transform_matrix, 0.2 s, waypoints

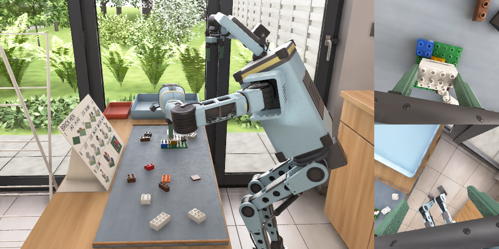R 459 -320 1111, 0 0 -100, -38 -93 0, 110. L 496 227 832, 0 0 -100, 45 -89 0, 63. Base. Camera -136 1547 1446, 36 -86 -36, -92 -38 0
right matrix: 0.926 -0.377 -0.003 0.459 -0.377 -0.926 0.001 -0.320 -0.003 0.001 -1.000 1.111; gripper: 0.110
left matrix: 0.894 0.447 0.002 0.496 0.447 -0.894 0.004 0.227 0.004 -0.003 -1.000 0.832; gripper: 0.063
base: 0.000 0.000 0.000

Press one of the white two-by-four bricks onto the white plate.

right matrix: 0.929 -0.369 0.000 0.459 -0.369 -0.929 0.006 -0.320 -0.002 -0.006 -1.000 1.110
left matrix: 0.895 0.446 0.000 0.496 0.446 -0.895 -0.005 0.226 -0.002 0.004 -1.000 0.824; gripper: 0.054
